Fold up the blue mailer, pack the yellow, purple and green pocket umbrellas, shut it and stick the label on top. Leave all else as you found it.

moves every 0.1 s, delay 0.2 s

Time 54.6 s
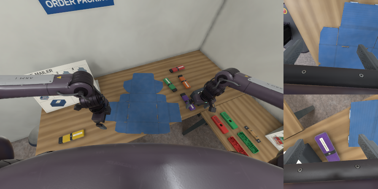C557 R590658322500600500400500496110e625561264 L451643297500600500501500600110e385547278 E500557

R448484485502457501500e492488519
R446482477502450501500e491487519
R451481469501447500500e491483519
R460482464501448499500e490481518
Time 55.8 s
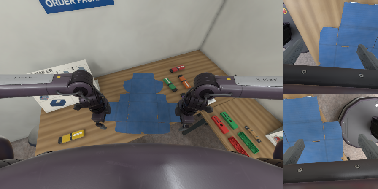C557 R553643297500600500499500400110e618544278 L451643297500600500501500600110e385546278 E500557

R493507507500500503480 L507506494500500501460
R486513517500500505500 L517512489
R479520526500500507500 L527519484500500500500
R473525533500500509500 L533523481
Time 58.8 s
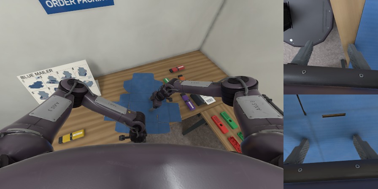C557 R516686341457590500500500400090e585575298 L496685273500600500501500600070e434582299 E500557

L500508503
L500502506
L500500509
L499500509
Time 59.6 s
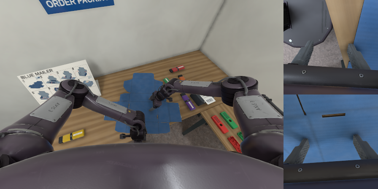C557 R516686341457590500500500400090e585575299 L496688275500600499501501600069e434583299 E500557

L501484507509500499500
L501483509513500498500
L501483511515500498500
L501484513514500497500
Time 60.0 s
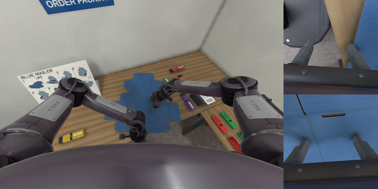C557 R516687341457590500499500400089e585575298 L495685276500600504501496600069e435581300 E500557

L501484517509500496500
L501483520504500495500
L500484525496500494500e474475505
L500487530489501493500
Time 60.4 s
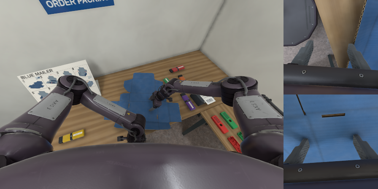C557 R516687341457590500499500400089e585575298 L495678280503598520500480598069e434578301 E500557

L501491536488501492500
L500498538488501492500
L500503534491501493500
L500508529495500495500
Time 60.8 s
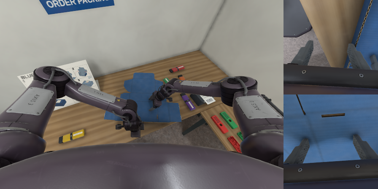C557 R516687342457590501499500400089e585575299 L496672291513599509500491600070e422569302 E500557

L500511523
L500512517e507502502
L499508508
hold
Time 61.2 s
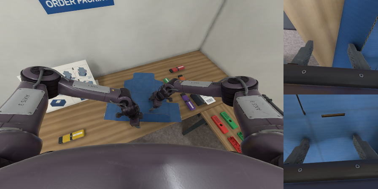C557 R516687341457590500499500400089e586575298 L496674303521598500501500600070e418568300 E500557

hold
L496494493500501502500
L492488484500502505500
L485488474500501506500
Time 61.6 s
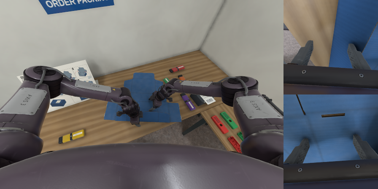C557 R516687341457590500499500400089e585575298 L496676305521598500500500600070e419568300 E500557

L479492465500500508500
L469499463500499510500
L462504467500500511500e497499499
L455505479500500508500e483494494
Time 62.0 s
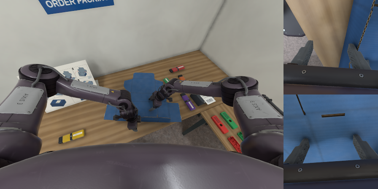C557 R516687341457590500499500400089e585575298 L490672294512599500502500600070e417566300 E500557

L451505491500500505500e468492487
L452504500e460494479
L458504506e459498474
L472503516
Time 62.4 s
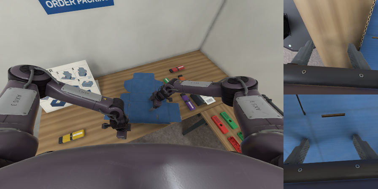C557 R516687341457590500499500400089e585575298 L471674285500600500502500600070e409564297 E500557

L487502526
L501501533
L511501534
L520501528
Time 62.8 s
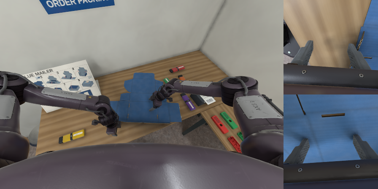C557 R517687341458591501499500400089e586575298 L459675291500600500502500600070e398563289 E500557

L528500522
L534499512
L536499503e531506515
L533500496e528506512
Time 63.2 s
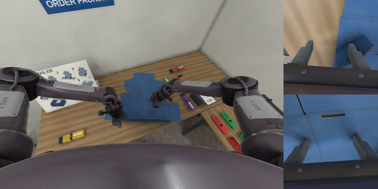C557 R516687341458591500499500400089e586575298 L466675304500600500502500600070e406564295 E500557

L526500494e521506508
L514500495e511503504
hold
hold
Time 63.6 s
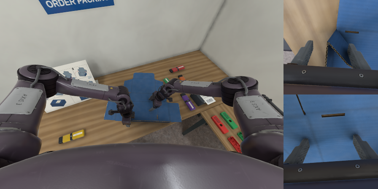C557 R516687341457590500499500400089e585575298 L479675304499600500502500600070e417566300 E500557

hold
hold
hold
hold
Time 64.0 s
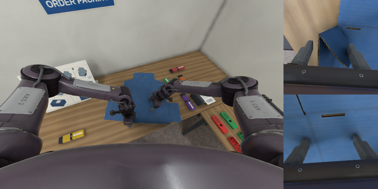C557 R516687341457590500499500400089e586575298 L480675304500600500502500600070e418566300 E500557

hold
L502501501500500500460
L504501503500500500460
L506501504500500500460
L506501503
L505500503500500500460
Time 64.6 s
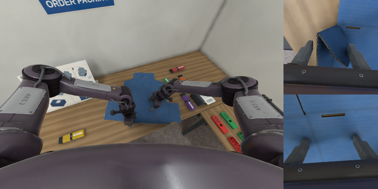C557 R516687341457590500499500400089e586575298 L481676304500600500502500600070e419567300 E500557

L504500504500500500490
L502501503500500500490
L500501501500500499490
L500500500500500499490
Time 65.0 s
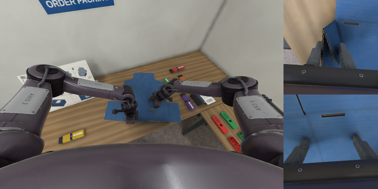C557 R516687341457590500499500400089e585575298 L484676306500600500502500600029e421567301 E500557

L499500499500500500490
L499500500500500500490
L499500500500500500490
L499500500500500500490
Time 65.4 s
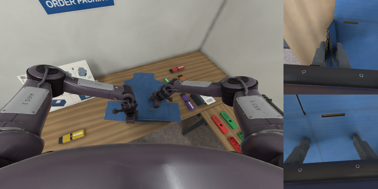C557 R516687341457590500499500400089e585575298 L484676306500600500502500600020e421567301 E500557

hold
hold
hold
hold
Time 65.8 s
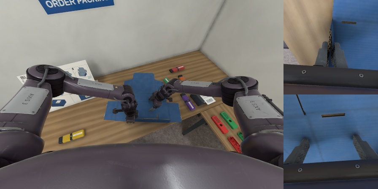C557 R516687341457590500499500400089e585575298 L484676307500600501502499600012e421567301 E500557

L499500497499501500503
hold
L500500499499500500497
hold
hold
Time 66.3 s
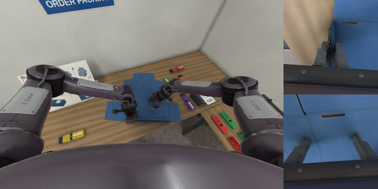C557 R516687341457590500499500400089e585575298 L484676306500600500502500600015e421567301 E500557

L500500499500500500526
hold
hold
hold
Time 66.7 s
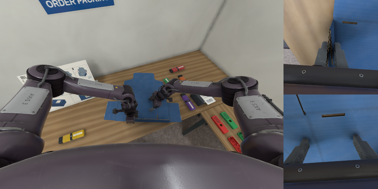C557 R516687341457590500499500400089e585575298 L484676306500600500502500600013e421567301 E500557

hold
hold
hold
hold
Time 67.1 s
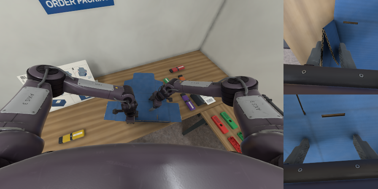C557 R516687341457590500499500400089e585575298 L484676306500600500502500600039e421567301 E500557

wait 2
L495499501500502500500
L486499501500504500500
L477500502500507500500
L473500503500509500500
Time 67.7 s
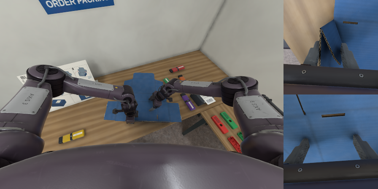C557 R516687341457590500499500400089e585575298 L483676306500600500503500600040e420567301 E500557

L470499506500512500500e483488495
L468499507500516500500
L470499511500518500500
L474499514500519500500
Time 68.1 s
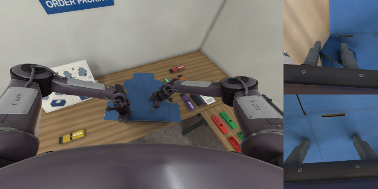C557 R516687341457590500499500400089e586575298 L472676308500600500517500599040e413563298 E500557

L481499518500519500500
L486499522500519500500e497501498
L490499524500519500500
L490499524500519500500
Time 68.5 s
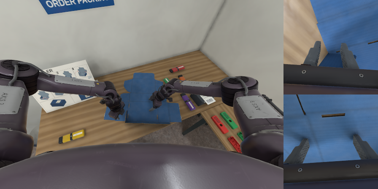C557 R516687341457590500499500400089e586575298 L461676314500600500544500590040e407558296 E500557

L491499526501519500500e505499503
L491499526500518500500e503503501
L491500525500518500500
L491499525500519500500
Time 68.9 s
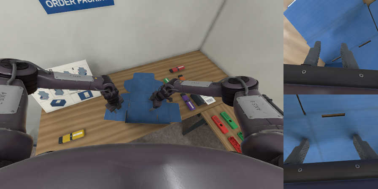C557 R516687341457590500499500400089e586575298 L456675325500600500568500573040e407558296 E500557

L491499525500519500500
L491499525501518500500
L491499524501518500500
L491499525500519500500e513503506
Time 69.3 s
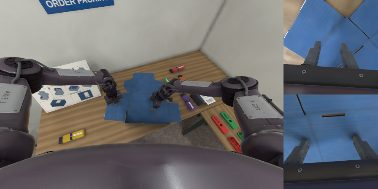C557 R516687341457590500499500400089e586575298 L452675336500600499586500551040e410558298 E500557

L491500525500519500500e513506505
L491501525500519500500
L492506523500517500500
L495516520501515500500e520521504
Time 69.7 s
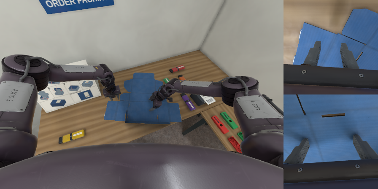C557 R516687341457590500499500400089e586575298 L448675348500600500597500525040e415558300 E500557

L497523515501512500500e520530501
L498524509500508500500e522528500
L499517505500505500500e518519499
L500507501
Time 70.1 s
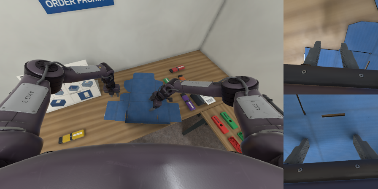C557 R516687341457590500499500400089e586575298 L445681357500600500600500502040e422565302 E500557

L500501499
hold
hold
L499505500
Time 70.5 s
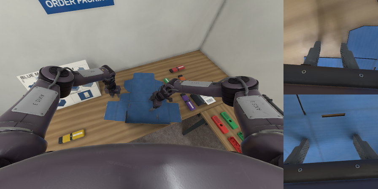C557 R516687341457590500499500400089e586575298 L445686358500600500600500498040e426570302 E500557

L498510500
L502507499
L506502499
L508501498
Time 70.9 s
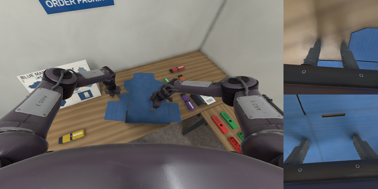C557 R516687341457590500499500400089e586575298 L445689358500600500600500498040e428572301 E500557

L509501498
L507501499500500500500
L506500499
L505495499500501497500
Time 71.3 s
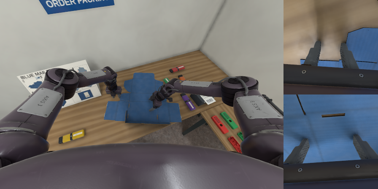C557 R516687341457591500499500400089e586575298 L447689358499600500600501498039e429572302 E500557

L506488499500501493500
L508484498500500488500
L510483498499500484500
L514482498499500483500
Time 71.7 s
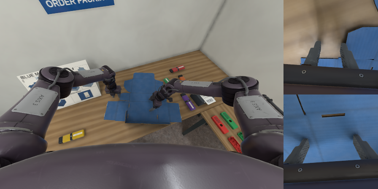C557 R516687341458591500499500400089e586575298 L447686358505600500600495498039e426570301 E500557

R500508495500500500500 L518481498500500484500
L521482498
L522485499500501498500
L527489498500501504500
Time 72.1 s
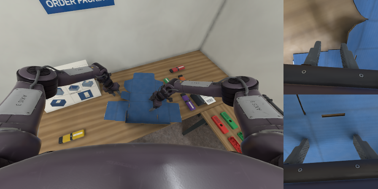C557 R517687341457591500499500400089e586575298 L452678358527596500596473499039e416567299 E500557

L531493498500501508500
L533495499500500508500
L535499498500500505500
L534507497500500503500
